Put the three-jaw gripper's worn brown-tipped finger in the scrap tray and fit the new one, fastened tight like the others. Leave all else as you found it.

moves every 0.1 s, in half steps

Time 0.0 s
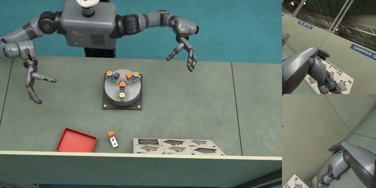C566 R410832397583521448444527422096t517487622i529606624m506607625r482607621e330874478 L565826435451517414422535552096t517513622i529394624m506393625r482393621e553891548

hold
R500498500 L500498500
R500492500e500492500 L500492500e500492500
R500484500e500484500 L500484500e500484500
R500476500e500476500 L500476500e498476499
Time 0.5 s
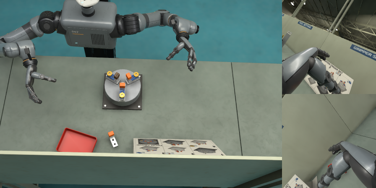C566 R410830397583521448444527422096t517487622i529606624m506607625r482607621e330873478 L565824435451517414422535551096t517513622i529394624m506393625r482393621e553889548

R500470500e500470500 L500470500e498470499
R500462500e499462502 L500462500e499462502
R500454500e500456500 L500454500e502456501
R500448500e499450497 L499448502e504450500
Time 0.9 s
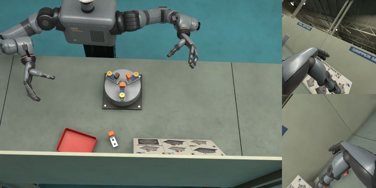C566 R410822397583521448444527422096t517487622i529606624m506607625r482607621e330865478 L565815435451517414422535551096t517513622i529394624m506393625r482393621e553881547

R500450500e500452496 L499448502e504452500
R500452500e499454497 L500452500e504454500
R500456500e501458498 L501458498e503458499
R500462500e499462502 L500462500e498462499
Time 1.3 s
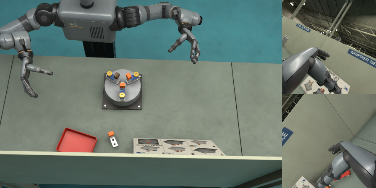C566 R410812396583521448444527422096t517487622i529606624m506607625r482607621e330854477 L565805435451517414422535552096t517513622i529394624m506393625r482393621e554871547

R499462502e499462502 L500460500e497460501
R499458502e500458500 L500458500e500458500
R500458500e500458500 L500460500e500460500
R500458500e500458500 L500458500e500460500
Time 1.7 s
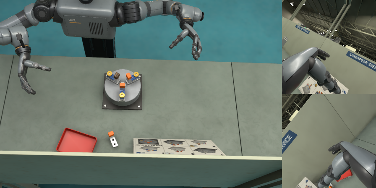C566 R410804397583521448444527422096t517487622i529606624m506607625r482607621e330846478 L565797435451517414422535552096t517513622i529394624m506393625r482393621e554863547

R500460500e500458500 L500458500e497458501
R500458500e500458500 L500458500e499458502
R500458500e500458500 L499458502e500458500
R500458500e500460500 L500460500e500460500
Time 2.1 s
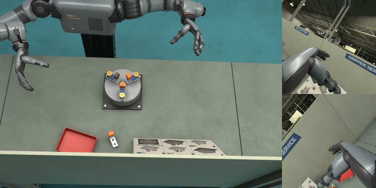C566 R410794397583521448444527422096t517487622i529606624m506607625r482607621e330837478 L565787436451517414422535552096t517513622i529394624m506393625r482393621e554853547

R500458500e500458500 L500458500e500458500
R500458500e500458500 L500458500e500458500
R500460500e500460500 L500460500e500460500
R500462500e500462500 L500462500e498462499
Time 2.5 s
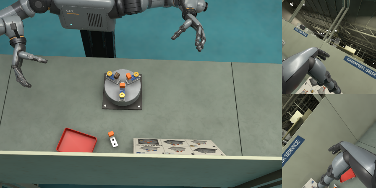C566 R410785397583522448444527422096t517487622i529606624m506607625r482607621e330828478 L565778435451517414422535552096t517513622i529394624m506393625r482393621e554845547

R500460500e500460500 L500458500e500460500
R500460500e499460502 L500460500e500460500
R500458500e500458500 L500460500e500460500
R500458500e500458500 L500458500e500458500
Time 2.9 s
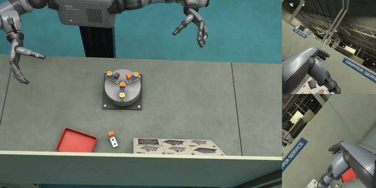C566 R410776396583521448444527422096t517487622i529606624m506607625r482607621e330819478 L565770435451517414422535552096t517513622i529394624m506393625r482393621e554836547

R499458502e500458500 L500458500e500458500
R499460502e500462500 L500460500e500460500
R500460500e500462500 L499460502e497462501
R500458500e500458500 L499458502e500458500
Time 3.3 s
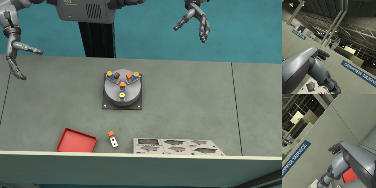C566 R410767397583521448444527422096t517487622i529606624m506607625r482607621e330810478 L565761436451517414422535552096t517513622i529394624m506393625r482393621e554827547

R500460500e500458500 L500458500e500458500
R500460500e500460500 L500460500e500460500
R500460500e500460500 L500460500e500460500
R500462500e500460500 L500462500e500462500
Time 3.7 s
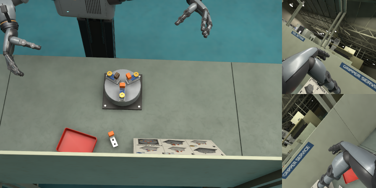C566 R410759397583522448444527422096t517487622i529606624m506607625r482607621e330802478 L565752436451517414422535552096t517513622i529394624m506393625r482393621e554818547

R500464500e499464502 L500464500e497464501
R500472500e500470504 L500472500e491470500
R500480500e500478504 L498480499e493478501
R500488500e501486503 L498488499e497488501
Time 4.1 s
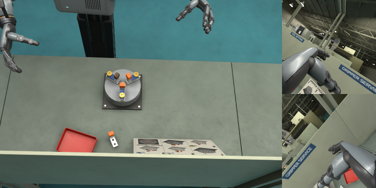C566 R410753397583522448444527422096t517487622i529606624m506607625r482607621e330795478 L565746435451517414422535552096t517513622i529394624m506393625r482393621e553812548

L500496500
R500498500
hold
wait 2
B500500508
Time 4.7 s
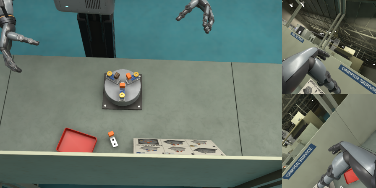C566 R410752397583522448444527422096t517487622i529606624m506607625r482607621e330794479 L565746435451517414422535552096t517513622i529394624m506393625r482393621e553811548

B500500525
R503500499 L502500501 B500500544
L505500503 B500500556
L507500504 B500500557
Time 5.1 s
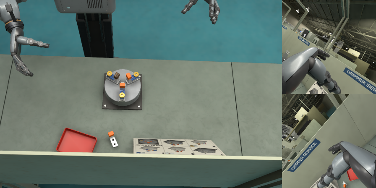C566 R424752393588521457452527416096t517487622i529606623m506607625r482607621e336794466 L574746448461517410417535543096t517513622i529394623m506393625r482393621e550811558

B500500549
B500500531
L494498499
R492500498 L491498495
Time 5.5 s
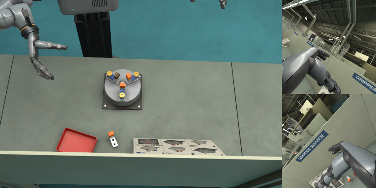C566 R439752391592522466461527412096t517487622i529606623m506607625r482607621e342794454 L582746462470517406413535534096t517513622i529394623m506393625r482393621e546812568

R492500498
hold
hold
hold
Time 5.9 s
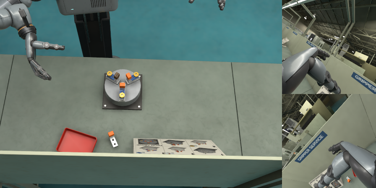C566 R436752391591521466461527412096t517487622i529606623m506607625r482607621e342794455 L580746460470517406413535535096t517513622i529394623m506393625r482393621e546811568

hold
hold
hold
hold
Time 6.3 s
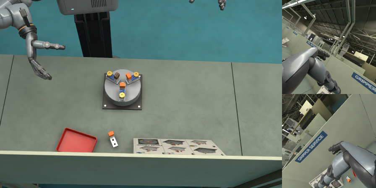C566 R437752391591521466461527412096t517487622i529606623m506607625r482607621e342794455 L581746461470517406413535535096t517513622i529394623m506393625r482393621e546811568

Lm500509501r500504501
Lm500534493r502523500
Li500501500m500555472r505557482
Lm500548458r504558456
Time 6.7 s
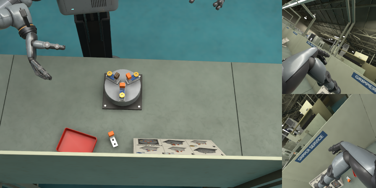C566 R437752391591522466461527412096t517487622i529606623m506607625r482607621e342794455 L581746461470517406413535535083t517513622i529395624m506431615r485424619e546811568

Lm500525464r502536452
hold
Lm500502493
Lm500500495r500500494
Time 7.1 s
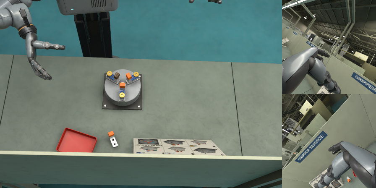C566 R437752391591521466461527412096t517487622i529606623m506607625r482607621e342794455 L581746461470517406413535535071t517513622i529395624m506456579r487460572e546811568

Lt500496501i499509501m500500496r500500495
L500496500t500491502i499514502
L500494500t500490501i499515501r500500499
Lt500488500i499513500
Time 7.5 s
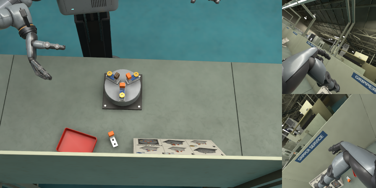C566 R437752391591521466461527412096t517487622i529606623m506607625r482607621e342794455 L581745461470517406413535534056t517505624i528409625m506456575r487460567e546811568

Lt500488500i499511500
Lt500488500i499511500
Lt500487500i499512500
Lt500488500i500505500
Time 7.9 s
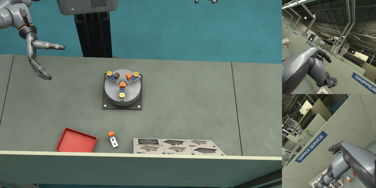C566 R437752391591521466461527412096t517487622i529606623m506607625r482607621e342794455 L581745461470517406413535535033t517489624i526424625m506456575r487460567e546811568

Lt500490500i500505500
L499502497499500502500t500501500i500502500
L498506495500502504500t501493499i499515497m500500498r500500498
L498510490501506512500t500499500i500501500m500500499r500499500
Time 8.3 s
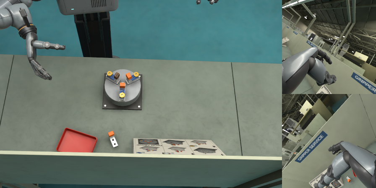C566 R437752391591521466461527412096t517487622i529606623m506607625r482607621e342794455 L580746460469516406413534535022t517482623i525432625m506456575r487460566e546811568

L499516484501508516500t499496500e508512484
L498524477501510521500t499499500m500500501r500500501e511516479
L497528470502514528500i500498500e512516477
L494534463503516533500t500499500e514516473
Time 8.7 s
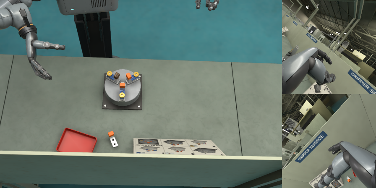C566 R437752391591521466461527412096t517487622i529606623m506607625r482607621e342794455 L580750455459511409412520542020t517479623i526429625m506456575r487460567e549814564

L489540456503518538500e514518469
L482544451506522541500e515520465
L476546445509524545500e517520462
L468552439512526547500e517520457
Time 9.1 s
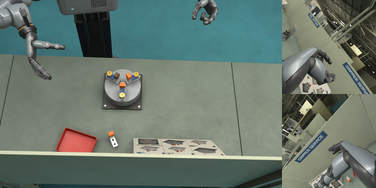C566 R437752391591521466461527412096t517487622i529606623m506607625r482607621e342794455 L575759445443499418418491556019t517478623i526429625m506456575r487460567e552818556

L458558432515530550500e520520452
L448558429519532552500e520520447
L437560425525532553500e521518441
L423562425530534551500e518516437
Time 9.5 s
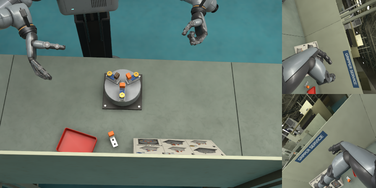C566 R437752391591522466461527412096t517487622i529606623m506607625r482607621e342794455 L564771430429484432444455569019t517478623i526429625m506456575r487460567e556823545

L412564426535536551500e517514435
L401566430540538549500e519510431
L388568434546540546500e519506427
L380568444552538540500e517502426
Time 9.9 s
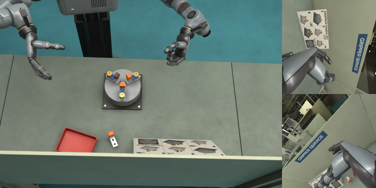C566 R437752391591522466461527412096t517487622i529606623m506607625r482607621e342794455 L546783417420473446481426565019t517478623i526429625m506456575r487460567e559825530

L371572453560538532500e515498422
L370576468563538525500e513494421
L369578481567538518500e513490421
L370582495572536509500e511486420
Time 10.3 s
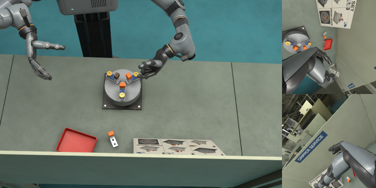C566 R437752391591522466461527412096t517487622i529606623m506607625r482607621e342794455 L514801408412475460518404520019t517478623i526429625m506456575r487460567e562825513

L377584507574534499500
L387582519572530491500
L393576531569530483500e501472418
L393562538559528476500e497468413
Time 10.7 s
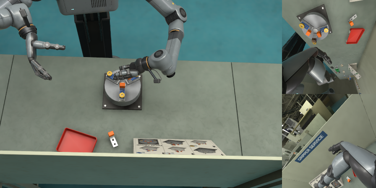C566 R437752391591522466461527412096t517487622i529606623m506607625r482607621e342794455 L491817411404493473515406470019t517478623i526429625m506456575r487460567e562821496

L392548544547528470500e490464410
L392534550535530466500e481462405
L392522553523532464500e475456402
L399516559514532464500e470450404
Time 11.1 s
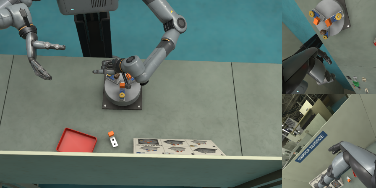C566 R437752391591522466461527412096t517487622i529606623m506607625r482607621e342794455 L465828423403524500481422441019t517478623i526429625m506456575r487460567e559813476

L413518561506530465500e466446413
L429522565501528462500e463440418
L451526562497524461500e461434426
L470532559497522458500e459432435
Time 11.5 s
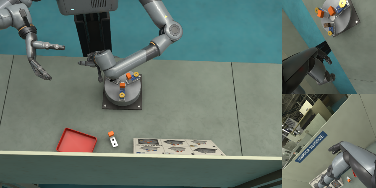C566 R437752391591521466461527412096t517487622i529606623m506607625r482607621e342794455 L449834437415550519449433446019t517478623i526429625m506456575r487460567e551800459

L489536553495520457500e460428442
L505538543493516456500e458430450
L519538534490514457500e457428456
L529536526488512458500e462430465
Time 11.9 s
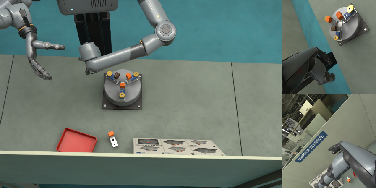C566 R437752391591521466461527412096t517487622i529606623m506607625r482607621e342794455 L450843447439575525424452457019t517478623i526429625m506456575r487460567e543785448

L540532518488508458500e461432471
L546528510485506459500e463434477
L551524501484504461500e464440482
L553520498485504463500e467440486
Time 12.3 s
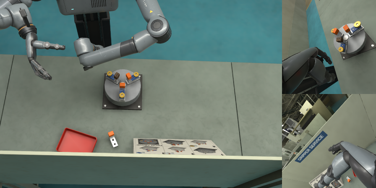C566 R437752391591521466461527412096t517487622i529606623m506607625r482607621e342795455 L461851449465592518410473465019t517478623i526429625m506456575r487460567e535771442

L553512493487502469500e471446492
L552508490486500470500e471452495
L548504489487500473500e475458496
L545500487487500478500e480460499
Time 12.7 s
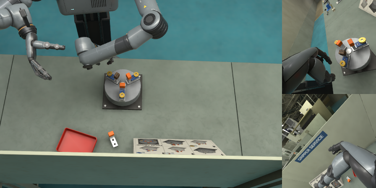C566 R437752391591521466461527412096t517487622i529606623m506607625r482607621e342794455 L473853447486599508406490468019t517478623i526429625m506456575r487460567e529760441

L539500489489500481500e482468500
L531500491492498485500e482478500
L524498492493498487500e487482500
L517498493496500491500e493484501
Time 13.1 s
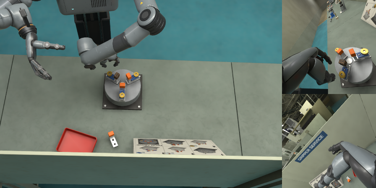C566 R437752391591521466461527412096t517487622i529606623m506607625r482607621e342794455 L480853444498600501406498467019t517478623i526429625m506456575r487460567e526755441

hold
L503500499
hold
hold
L499502502
